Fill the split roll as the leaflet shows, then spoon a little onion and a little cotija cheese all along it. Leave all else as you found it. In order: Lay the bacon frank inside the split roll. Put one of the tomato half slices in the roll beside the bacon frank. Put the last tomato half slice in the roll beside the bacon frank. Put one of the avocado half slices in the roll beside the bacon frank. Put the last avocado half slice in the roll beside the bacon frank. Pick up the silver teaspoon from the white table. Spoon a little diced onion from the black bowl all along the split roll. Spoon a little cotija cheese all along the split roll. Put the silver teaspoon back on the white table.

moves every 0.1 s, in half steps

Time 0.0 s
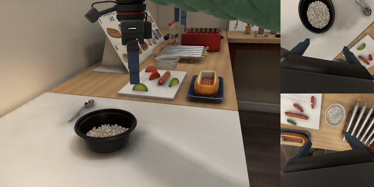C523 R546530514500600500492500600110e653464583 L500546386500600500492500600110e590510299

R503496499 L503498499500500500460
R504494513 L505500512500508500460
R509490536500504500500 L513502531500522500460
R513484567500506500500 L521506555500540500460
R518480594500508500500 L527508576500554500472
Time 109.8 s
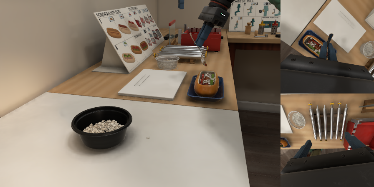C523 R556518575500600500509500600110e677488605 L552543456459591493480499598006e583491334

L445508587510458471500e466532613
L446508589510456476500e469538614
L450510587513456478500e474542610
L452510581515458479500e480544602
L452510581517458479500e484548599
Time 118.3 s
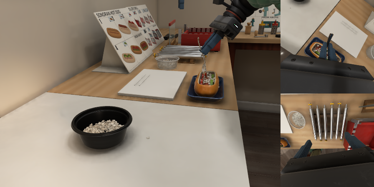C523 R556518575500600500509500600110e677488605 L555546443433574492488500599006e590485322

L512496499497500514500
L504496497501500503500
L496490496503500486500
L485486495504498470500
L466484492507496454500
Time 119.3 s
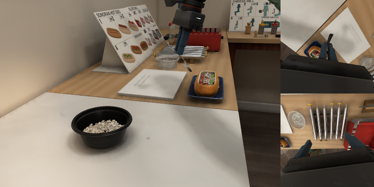C523 R556518575500600500509500600110e677488605 L531546437477597496467496594006e585499319

L393518464514468471500e471556526
L394520462515466470500e470556534
L395524460517464471500e470558538
L395524460519464471500e470560543
L394526458522464473500e471562544
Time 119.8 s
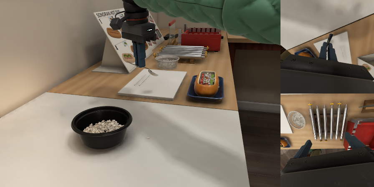C523 R556518575500600500509500600110e677488605 L504552428504600507440497580006e578513325

L395528456526464475500e476564544
L396530457531462478500e473568549
L397532460532462480500e476568557
L401532461532462480500e478562570
L406530464532462480500
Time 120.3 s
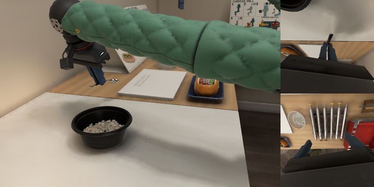C523 R556518575500600500509500600110e678488605 L474561417520590538416497553006e572529336

L425528471526468484500
L444528478520476488500
L462522486515482492500
L484522492509488496500
L501522494
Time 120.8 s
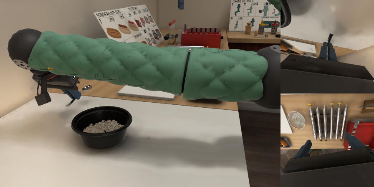C523 R556518575500600500509500600110e678488605 L455570410520577561405501530006e569537353

L510514498
hold
hold
hold
L509512504
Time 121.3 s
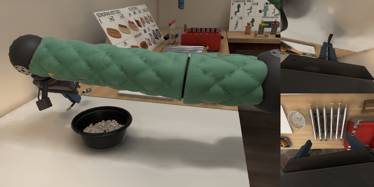C523 R556518575500600500509500600110e678488605 L455572410520577561405500530006e569539352

L508528506
L508532506
L508522502
L509516500
L510512498499500502516
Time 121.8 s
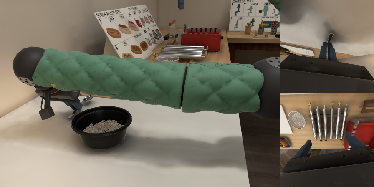C523 R556518575500600500509500600110e678488605 L455579412520577561405500530006e569543352

L510506498
hold
hold
hold
hold
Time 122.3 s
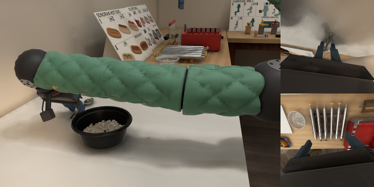C523 R556518575500600500509500600110e678488605 L455580412519577561405500530022e569543351

L508476497
L512452495
L522428487e500470500
L530414475e507462472
L534408468
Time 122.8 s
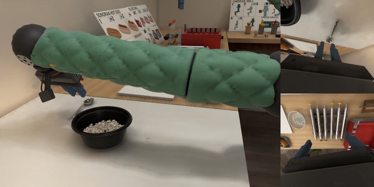C523 R556518575500600500509500600110e678488605 L458567409519577561405500530022e571537343

L534416472
L528434480
L521454486
L511476492
hold
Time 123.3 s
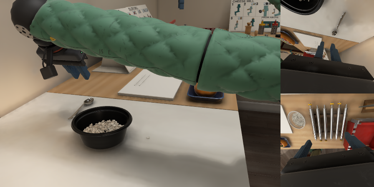C523 R556518575500600500509500600110e678488605 L464552405519577561405500530022e573531333

hold
hold
L506496496
hold
hold
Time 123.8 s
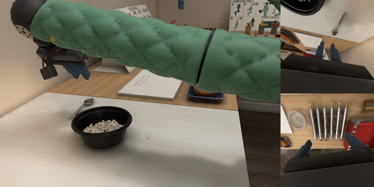C523 R556518575500600500509500600110e678488605 L464552405519577561405500530022e573531333

hold
hold
hold
hold
hold
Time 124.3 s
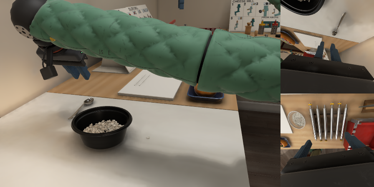C523 R556518575500600500509500600110e678488605 L464552405519577561405500530022e573531333

hold
hold
hold
hold
hold
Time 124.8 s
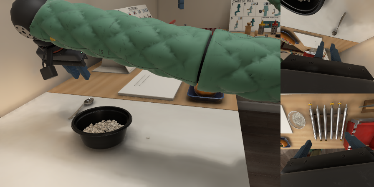C523 R556518575500600500509500600110e678488605 L464552405519577561405500530022e573531333

done
